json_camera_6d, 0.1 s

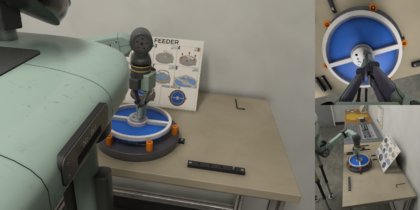R -58 23 1013, -4 89 46, 89 24 -39, 0. Base. Camera 589, 4 -89 -45
{"arm": {"position": [-0.058, 0.023, 1.013], "rotation": [0.455, -0.393, 0.799, 0.890, 0.239, -0.389], "gripper": 0.000}, "base": [0.000, 0.000, 0.000]}

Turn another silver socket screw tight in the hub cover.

{"arm": {"position": [-0.059, 0.028, 1.017], "rotation": [0.839, -0.212, 0.502, 0.543, 0.399, -0.739], "gripper": 0.000}, "base": [0.000, 0.000, 0.000]}
